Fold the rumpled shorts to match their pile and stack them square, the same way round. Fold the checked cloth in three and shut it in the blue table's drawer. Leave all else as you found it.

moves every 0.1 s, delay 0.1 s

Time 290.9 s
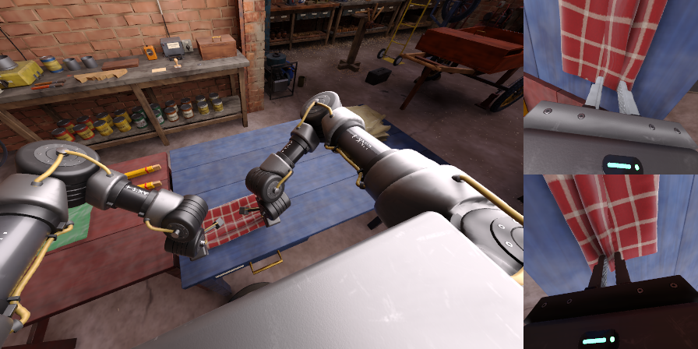C551 R504661325487594532465465587035e539565349 L448661299487594532536534413035e412562300

R508498478500500500505e471494493 L509498479500500500504e531496509
R508495479e466489492 L508496479e530496508
R508492481499500499500e467484492 L506492481499500500500e522495506
R508489484496500498500e483481496 L504489485496500499500e505490503
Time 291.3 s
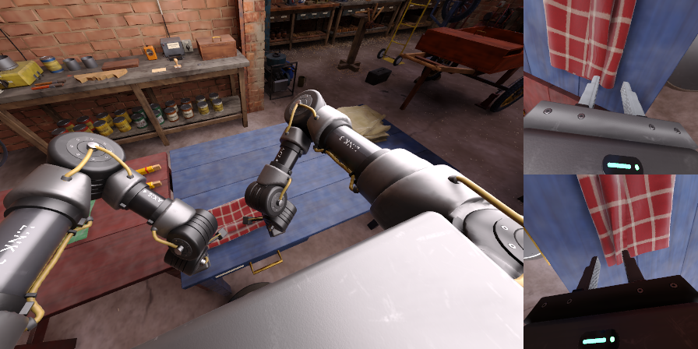C552 R507660318487594532465465587040e526561346 L451660292487594532535535413039e423560303

R508487487493500497500e502480502 L501487490493500497503
R508483490492500496500e513480507 L499483493492500497500
R507480492492500496503e517480507 L499481493492500497500
R506479494493500497500e516477507 L500479494493500497500
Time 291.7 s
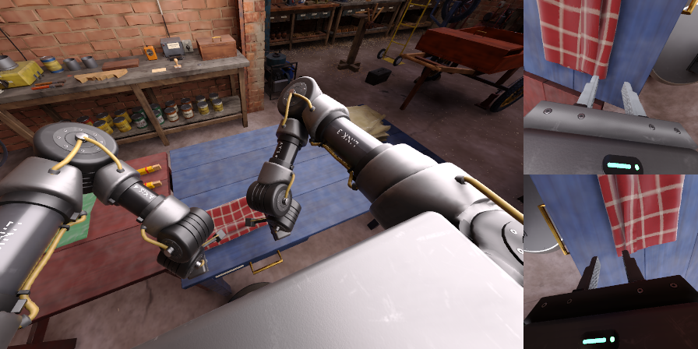C552 R511653312491597523463475590040e529553347 L451653287490597523537525410042e416553302

R505479496494500498504 L499479495494500497500
R503483497495500498500 L499483496495500498500
R502487499496500498500 L499488498496500499500
R501493500 L500493500
